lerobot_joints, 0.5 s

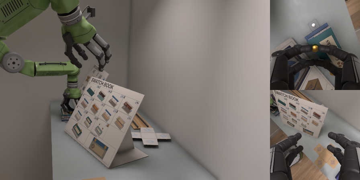R joints 19 -13 96 39 90 -137 82, 553 -199 400, 33 52 -79, 84 -54 0, 63, tips 18 -40 147, 18 40 147, -18 40 147, -18 -40 147. L joints 33 -12 45 56 34 -107 -20, 409 409 32, 0 0 -100, -93 36 0, 11, tips 19 13 131, 18 -13 130, -18 -6 130, -18 6 130. Torso joints 830. Base. Camera 604 -985 496, 10 97 -22, 99 -9 6
{"right_j1.pos": 18.7, "right_j2.pos": -13.2, "right_j3.pos": 96.4, "right_j4.pos": 38.8, "right_j5.pos": 90.1, "right_j6.pos": -136.8, "right_j7.pos": 82.2, "right_grip.pos": 50, "right_thumb_x.pos": 18.4, "right_thumb_y.pos": -39.7, "right_thumb_z.pos": 146.5, "right_index_x.pos": 18.4, "right_index_y.pos": 39.6, "right_index_z.pos": 146.8, "right_middle_x.pos": -18.4, "right_middle_y.pos": 39.7, "right_middle_z.pos": 146.6, "right_ring_x.pos": -18.4, "right_ring_y.pos": -39.9, "right_ring_z.pos": 146.7, "left_j1.pos": 32.9, "left_j2.pos": -12.2, "left_j3.pos": 44.7, "left_j4.pos": 55.6, "left_j5.pos": 33.9, "left_j6.pos": -106.6, "left_j7.pos": -20.3, "left_grip.pos": 8, "left_thumb_x.pos": 19.1, "left_thumb_y.pos": 13.3, "left_thumb_z.pos": 130.7, "left_index_x.pos": 18.4, "left_index_y.pos": -13.2, "left_index_z.pos": 130.3, "left_middle_x.pos": -18.4, "left_middle_y.pos": -5.9, "left_middle_z.pos": 129.7, "left_ring_x.pos": -18.4, "left_ring_y.pos": 5.9, "left_ring_z.pos": 129.7, "t1.pos": 830.5, "forward.pos": 0.0, "left.pos": 0.0, "turn_left.pos": 0.0}

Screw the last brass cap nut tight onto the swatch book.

{"right_j1.pos": 18.7, "right_j2.pos": -13.3, "right_j3.pos": 96.5, "right_j4.pos": 38.8, "right_j5.pos": 90.1, "right_j6.pos": -136.8, "right_j7.pos": 82.2, "right_grip.pos": 51, "right_thumb_x.pos": 18.4, "right_thumb_y.pos": -39.9, "right_thumb_z.pos": 146.5, "right_index_x.pos": 18.4, "right_index_y.pos": 40.4, "right_index_z.pos": 146.7, "right_middle_x.pos": -18.4, "right_middle_y.pos": 39.3, "right_middle_z.pos": 146.2, "right_ring_x.pos": -18.4, "right_ring_y.pos": -39.3, "right_ring_z.pos": 146.9, "left_j1.pos": 32.8, "left_j2.pos": -12.1, "left_j3.pos": 44.6, "left_j4.pos": 55.6, "left_j5.pos": 34.0, "left_j6.pos": -106.6, "left_j7.pos": -21.3, "left_grip.pos": 17, "left_thumb_x.pos": 19.1, "left_thumb_y.pos": 20.3, "left_thumb_z.pos": 131.0, "left_index_x.pos": 18.4, "left_index_y.pos": -20.8, "left_index_z.pos": 130.5, "left_middle_x.pos": -18.4, "left_middle_y.pos": -14.5, "left_middle_z.pos": 130.1, "left_ring_x.pos": -18.4, "left_ring_y.pos": 14.5, "left_ring_z.pos": 130.0, "t1.pos": 830.4, "forward.pos": -0.1, "left.pos": 0.0, "turn_left.pos": 0.0}
